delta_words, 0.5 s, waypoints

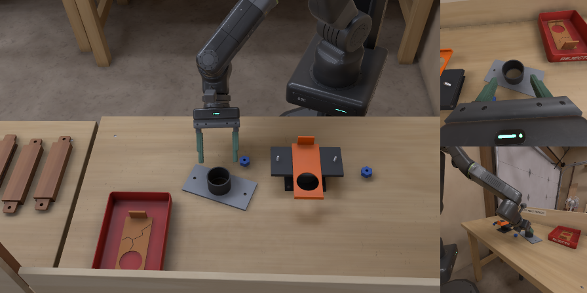R -58 907 701, -1 64 -77, -100 1 1, 72. Base. Camera 972, -5 78 63, 100 6 0

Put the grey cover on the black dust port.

R down 40 near 49 cw 1 tipleft 1 B500500500
